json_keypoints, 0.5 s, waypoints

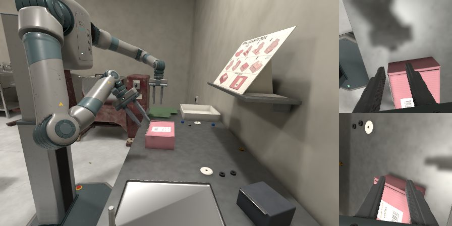R 430 -155 179, 61 -8 -79, -78 11 -62, 40. L 516 212 197, -2 -13 -99, 99 -14 0, 40. Base. Camera 452 -927 461, 13 95 -28, 99 -12 6
{"right": {"points": [356.5, -144.9, 273.5, 453.4, -158.0, 197.7, 406.5, -151.5, 160.6]}, "left": {"points": [518.1, 228.0, 316.0, 545.5, 207.6, 197.1, 486.2, 216.2, 197.1]}, "base": [0.0, 0.0, 0.000]}

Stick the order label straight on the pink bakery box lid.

{"right": {"points": [364.6, -158.4, 282.0, 458.6, -172.4, 202.8, 410.5, -165.3, 167.4]}, "left": {"points": [520.2, 246.2, 320.7, 547.7, 225.3, 201.9, 488.3, 233.9, 201.9]}}
